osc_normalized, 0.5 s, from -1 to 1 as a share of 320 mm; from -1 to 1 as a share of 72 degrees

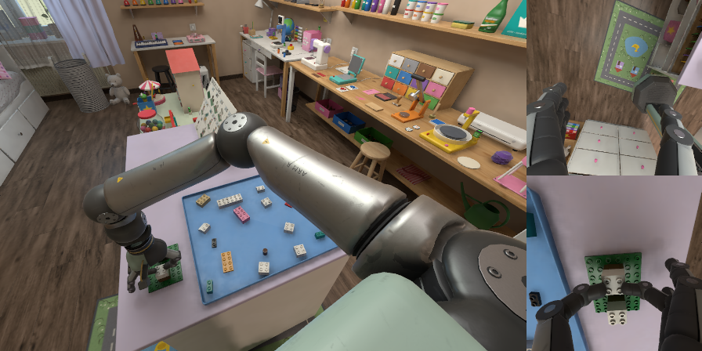R 503 72 46, 0 1 -100, 15 99 1, 17, tips 0 -19 129, 23 78 145, 0 16 129, -23 79 145. L 420 557 331, 0 0 -100, 0 -100 0, 126, tips 0 76 145, 23 -74 147, 0 -74 147, -23 -74 147. Base. Head -32 43. Camera 124 -41 675, 62 -38 -69, -52 -85 0

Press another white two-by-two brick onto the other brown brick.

[0.005, 0.002, 0.011, 0.000, 0.000, 0.000, 0.74, 0.000, -0.020, 0.007, 0.000, 0.000, 0.000, 0.000, 0.032, 0.013, 0.000, 0.000, 0.000, 0.001, 0.000, -0.001, 0.000, 0.000, 0.000, -1.00, 0.000, 0.000, 0.000, 0.000, 0.000, 0.000, 0.000, 0.000, 0.000, 0.000, 0.000, 0.000, 0.000, 0.000, 0.000, 0.000, 0.000]
